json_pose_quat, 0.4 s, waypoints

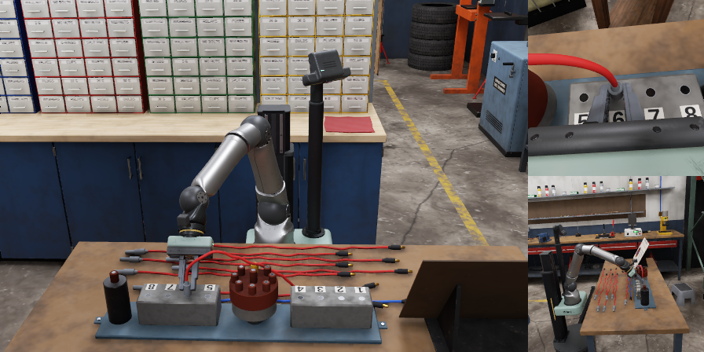R 673 -202 112, 71 -2 -70, -2 -100 1, 18. Base. Camera 1818 38 917, -91 -4 -41, -3 100 -2
{"arm": {"position": [0.673, -0.202, 0.112], "rotation": [0.006, 0.922, -0.007, 0.387], "gripper": 0.018}, "base": [0.000, 0.000, 0.000]}

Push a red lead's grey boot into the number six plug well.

{"arm": {"position": [0.673, -0.202, 0.097], "rotation": [0.004, 0.925, -0.007, 0.379], "gripper": 0.000}}
